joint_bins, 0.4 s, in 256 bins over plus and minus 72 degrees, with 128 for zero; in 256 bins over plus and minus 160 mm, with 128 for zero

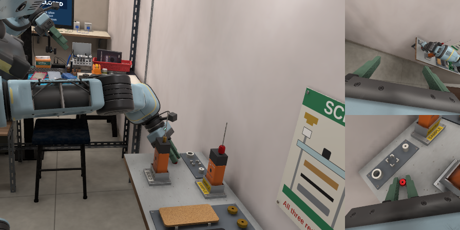R joints 125 -1 -120 61 -112 79 113, 684 -95 17, 47 -46 -76, -69 -72 1, 19. L joints 34 73 50 137 104 -90 -137, 374 357 315, 66 -38 -65, -18 -92 35, 110. Torso joints 342. Base. Camera 170 -1001 552, 44 83 -34, 90 -43 12

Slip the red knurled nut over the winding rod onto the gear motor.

135 132 131 136 130 131 126 25 128 128 128 128 128 128 128 255 128 128 128 128
